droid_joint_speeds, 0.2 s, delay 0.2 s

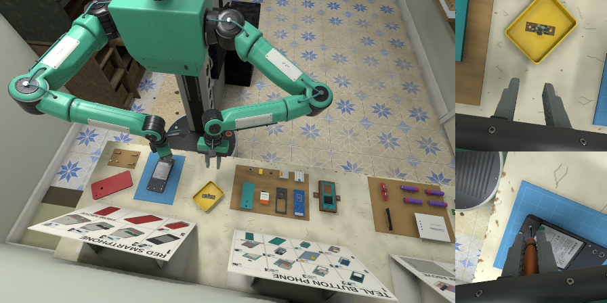R joints 90 12 -110 106 -95 71 -27, 455 35 882, 0 0 -100, 85 53 0, 15. L joints 62 59 -77 130 -127 84 70, 487 241 919, 34 0 -94, -1 -100 0, 31. Torso joints 659. Base. Camera 868 373 1751, -47 -9 -88, -15 99 -2

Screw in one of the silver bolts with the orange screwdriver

[-0.09, 0.05, 0.10, 0.02, -0.08, 0.09, 2.09, 1.00, 0.00, 0.00, 0.00, 0.00, 0.00, 0.00, 0.00, 0.72, 0.001, 0.000, 0.000, 0.00]
